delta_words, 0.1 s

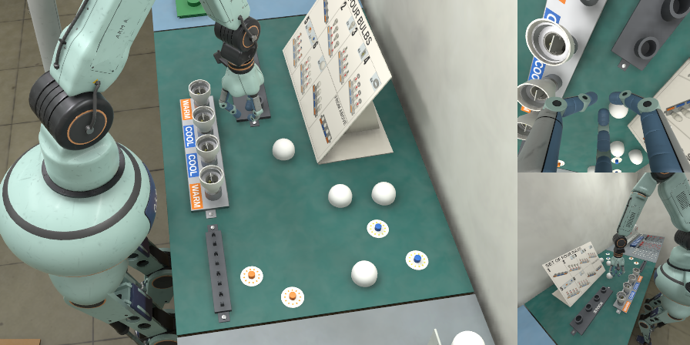R -55 1157 1100, 3 100 1, 99 -3 16, 21, tips 0 -19 146, 16 9 145, -16 9 145. Base. Camera 1265, -2 78 62, 100 2 0

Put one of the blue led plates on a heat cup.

R right 40 down 3 near 38 tipaway 0 close 8t500499500i500500501m500500501
